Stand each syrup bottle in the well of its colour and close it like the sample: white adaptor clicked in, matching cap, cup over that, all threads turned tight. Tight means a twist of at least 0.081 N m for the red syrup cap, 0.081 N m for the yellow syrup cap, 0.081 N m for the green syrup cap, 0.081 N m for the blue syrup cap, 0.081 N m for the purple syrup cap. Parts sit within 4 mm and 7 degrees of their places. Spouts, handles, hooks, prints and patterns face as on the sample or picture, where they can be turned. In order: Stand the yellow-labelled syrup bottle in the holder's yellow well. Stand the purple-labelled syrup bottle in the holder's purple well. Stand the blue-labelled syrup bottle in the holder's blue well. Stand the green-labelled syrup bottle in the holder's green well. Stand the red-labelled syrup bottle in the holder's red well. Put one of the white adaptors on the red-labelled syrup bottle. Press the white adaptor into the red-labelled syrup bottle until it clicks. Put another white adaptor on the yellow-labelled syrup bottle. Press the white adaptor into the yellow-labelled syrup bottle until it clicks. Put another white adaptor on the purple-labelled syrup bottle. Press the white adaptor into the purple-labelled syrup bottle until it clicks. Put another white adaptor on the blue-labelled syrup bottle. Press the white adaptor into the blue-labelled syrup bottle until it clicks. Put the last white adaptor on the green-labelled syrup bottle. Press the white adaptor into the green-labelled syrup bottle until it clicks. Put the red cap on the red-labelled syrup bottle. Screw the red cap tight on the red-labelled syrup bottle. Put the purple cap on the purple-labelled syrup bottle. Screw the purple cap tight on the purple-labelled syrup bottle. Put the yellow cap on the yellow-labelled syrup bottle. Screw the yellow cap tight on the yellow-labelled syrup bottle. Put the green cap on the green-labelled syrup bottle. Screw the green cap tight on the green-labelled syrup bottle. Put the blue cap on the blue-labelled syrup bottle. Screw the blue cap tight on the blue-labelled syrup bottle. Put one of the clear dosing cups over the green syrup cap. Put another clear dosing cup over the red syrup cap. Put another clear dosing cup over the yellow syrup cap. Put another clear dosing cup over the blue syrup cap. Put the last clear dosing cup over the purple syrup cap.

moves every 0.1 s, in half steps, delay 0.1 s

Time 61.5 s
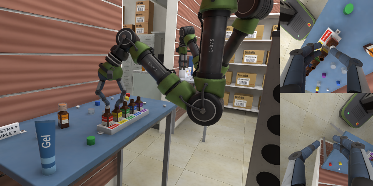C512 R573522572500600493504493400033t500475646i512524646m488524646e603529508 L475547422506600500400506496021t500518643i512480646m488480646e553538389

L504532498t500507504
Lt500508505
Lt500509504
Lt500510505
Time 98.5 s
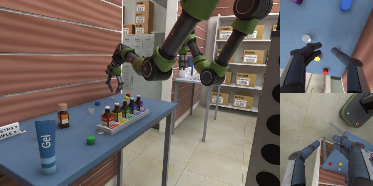C512 R573522572500600493504493400033t500475646i512524646m488524646e603529508 L463556529505600496412506548025t500522646i512479647m488480647e518513447

L476542548504512502500
L488536523504508502500
L496522506
L498510500
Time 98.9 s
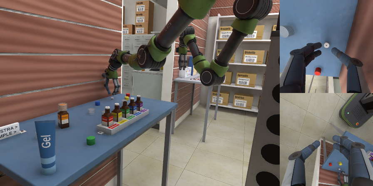C512 R573522572500600493504493400033t500475646i512524646m488524646e603529508 L458563539504600497416505554025t500522646i512479647m488480647e513503456

hold
hold
hold
L502508496
L502518496
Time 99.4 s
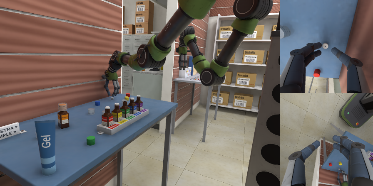C512 R573522572500600493504493400033t500475646i512524646m488524646e603529508 L458565540504600498417504555025t500522646i512479647m488480647e513503456

L502524496
L502522498t500495500i500504500m500504500
L500516498t500491500i500508500m500507500
L500510498t500496499i500503499m500503499
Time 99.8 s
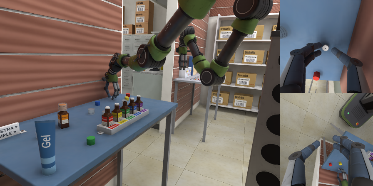C512 R573522572500600493504493400033t500475646i512524646m488524646e603529508 L458568540504600498417504555025t500522646i512479647m488480647e513503456

Lt500497500i500503500m500503500
Lt500495500i500505500m500505500
Lt500496500i500504500m500504500
Lt500496500i500505500m500505500
